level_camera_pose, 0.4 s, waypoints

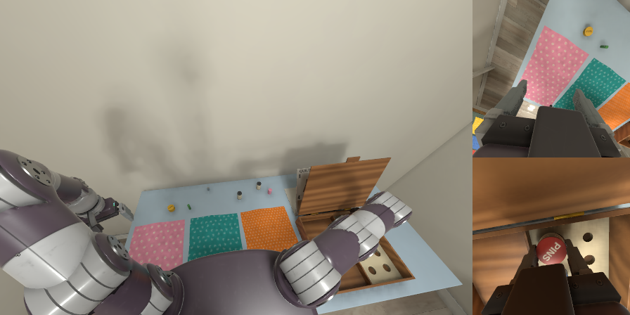R 608 874 343, -5 98 18, 99 2 15, 54. L -452 594 227, -1 100 0, 89 0 46, 94. Base. Camera 928, 0 72 69, 100 0 0
R652719336495598518599502515054 L387649307499600500589500546094 B500500500

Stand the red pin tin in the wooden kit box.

R653719335498598517599500515050
